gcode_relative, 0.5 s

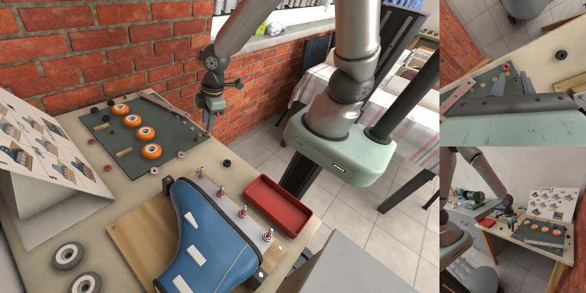R 328 -284 73, 0 1 -100, 38 93 0, 34. Base. Camera 761 102 526, -59 -43 -69, -69 71 14

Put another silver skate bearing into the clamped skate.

G91 G1 X-10.2 Y-13.0 Z-29.5 A-0.2 B0.0 C0.8 S33.6
